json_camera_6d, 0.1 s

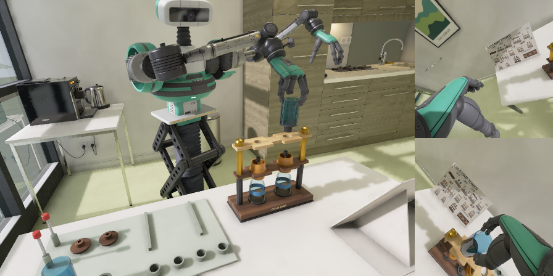R 268 -122 742, 5 92 39, 54 31 -78, 51, tips 15 14 124, 24 80 126, 6 80 125, -10 42 56, -22 41 51. L 525 -347 1042, 5 92 38, -61 -28 74, 96, tips 15 12 123, 21 -106 124, 4 -106 125, -13 -107 122, -28 -104 102. Base. Camera 1309, -5 -92 -38
{"right": {"position": [0.268, -0.122, 0.742], "rotation": [0.838, -0.249, 0.485, 0.544, 0.305, -0.782], "gripper": 0.051, "thumb": [0.015, 0.014, 0.124], "index": [0.024, 0.080, 0.126], "middle": [0.006, 0.080, 0.125], "ring": [-0.010, 0.042, 0.056], "little": [-0.022, 0.041, 0.051]}, "left": {"position": [0.525, -0.347, 1.042], "rotation": [-0.791, 0.272, -0.548, -0.610, -0.276, 0.743], "gripper": 0.096, "thumb": [0.015, 0.012, 0.123], "index": [0.021, -0.106, 0.124], "middle": [0.004, -0.106, 0.125], "ring": [-0.013, -0.107, 0.122], "little": [-0.028, -0.104, 0.102]}, "base": [0.000, 0.000, 0.000]}

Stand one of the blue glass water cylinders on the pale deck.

{"right": {"position": [0.267, -0.116, 0.744], "rotation": [0.838, -0.251, 0.485, 0.544, 0.305, -0.782], "gripper": 0.036, "thumb": [0.016, 0.035, 0.120], "index": [0.023, 0.070, 0.124], "middle": [0.006, 0.069, 0.123], "ring": [-0.010, 0.042, 0.057], "little": [-0.021, 0.041, 0.052]}, "left": {"position": [0.525, -0.348, 1.042], "rotation": [-0.791, 0.272, -0.548, -0.610, -0.275, 0.743], "gripper": 0.096, "thumb": [0.015, 0.012, 0.123], "index": [0.021, -0.106, 0.124], "middle": [0.004, -0.106, 0.125], "ring": [-0.013, -0.107, 0.122], "little": [-0.028, -0.104, 0.102]}, "base": [0.000, 0.000, 0.000]}
